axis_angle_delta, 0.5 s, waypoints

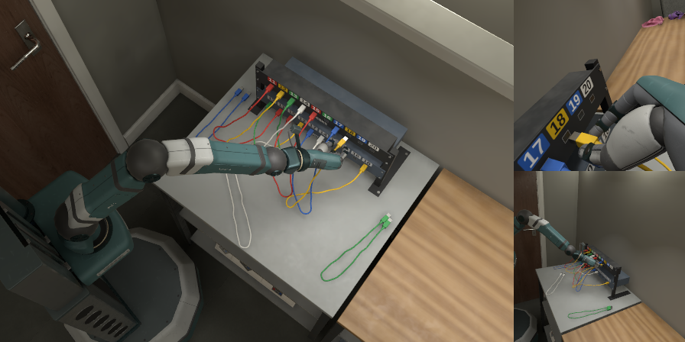R 752 -301 1010, 82 23 -52, 25 -97 -2, 3, tips 16 34 124, 16 59 125, 7 45 62. Base. Camera 129 -672 2480, 25 30 -92, 75 -66 -1

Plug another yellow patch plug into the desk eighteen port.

position: 1.1 0.1 -0.2; rotation: 0.87 0.47 -0.16 2.0; gripper: 0.0; thumb: 0.1 0.8 -0.2; index: 0.1 -0.8 -0.3; middle: 0.0 0.0 0.0
base: 0.0 0.0 0.0
